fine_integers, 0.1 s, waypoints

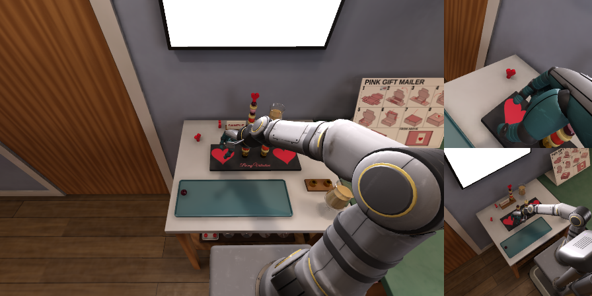R 455 146 165, -10 35 -93, 96 28 0, 21, tips 13 16 104, 13 63 105, 5 36 63. Base. Head -1 50. Camera 17 158 695, 65 -1 -76, -1 -100 0
45505,14593,16534,-16960,-22551,-3233,2089,1262,1604,10441,1265,6264,10549,534,3641,6279,0,0,0,-124,8653

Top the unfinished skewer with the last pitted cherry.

39502,26341,7673,-15338,-22963,-3329,2078,1266,1711,10391,1260,6233,10564,529,3642,6291,18,-53,-12,-164,8649
